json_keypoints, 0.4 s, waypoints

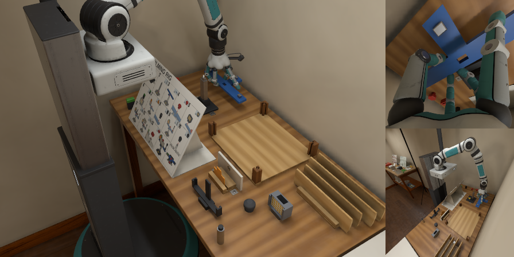R 581 167 83, 8 3 -100, -100 -1 -8, 37, tips 0 -27 146, 100 -32 140, 15 22 146, -14 22 146, -98 -32 141. Base. Camera -225 -1072 1024, 36 68 -64, 87 -49 -4
{"arm": {"points": [571.1, 163.9, 203.0, 609.2, 167.9, 85.7, 551.9, 167.1, 81.1], "thumb": [0.0, -27.1, 146.1], "index": [99.8, -32.5, 140.1], "middle": [14.7, 22.3, 145.8], "ring": [-13.9, 22.4, 146.0], "little": [-98.4, -31.8, 140.5]}, "base": [0.0, 0.0, 0.000]}

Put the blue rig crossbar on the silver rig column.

{"arm": {"points": [557.5, 157.3, 275.2, 591.9, 155.7, 158.2, 550.7, 167.3, 153.9], "thumb": [0.0, 2.0, 129.0], "index": [100.2, -32.4, 140.0], "middle": [3.1, 0.4, 132.3], "ring": [-2.4, -2.1, 132.0], "little": [-92.9, -30.7, 143.9]}, "base": [0.1, -0.1, 0.000]}
